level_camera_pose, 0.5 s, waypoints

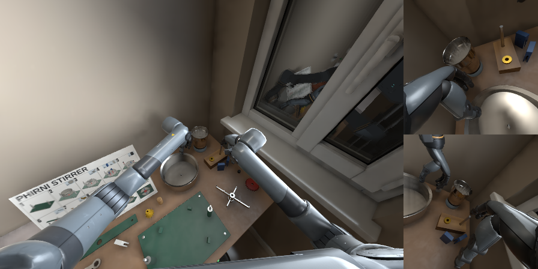R 134 549 411, -1 100 0, -25 -1 97, 96, tips 17 -13 122, 29 106 123, 6 107 125, -18 107 121. L -99 628 486, -11 96 -26, -40 -28 -87, 50, tips 17 -14 124, 27 -79 125, 6 -81 125, -16 -81 121. Base. Head -4 46. Camera 755, 0 72 70, 100 0 0
R534637353499600500475499597096t500500500i500500500m500500500r500500500 L475657372489596474460472413050t500500500i500500500m500500500r500500500 B500500500 E500500

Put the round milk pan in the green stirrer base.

L477659370489596474461472412050t500501500i500499500m500501500
